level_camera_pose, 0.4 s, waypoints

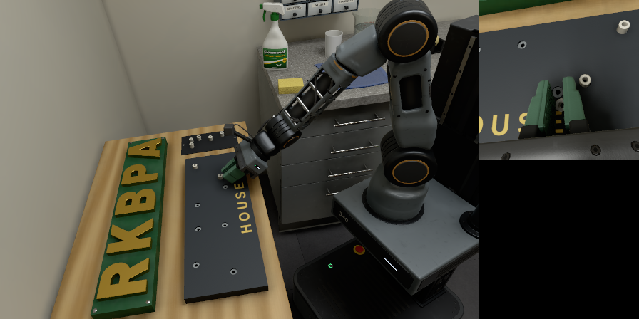R -82 611 648, -79 60 -14, -18 -1 98, 13. Base. Camera 1523, -6 65 75, 100 9 0
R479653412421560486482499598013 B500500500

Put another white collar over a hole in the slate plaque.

R478654411421560486482499598000
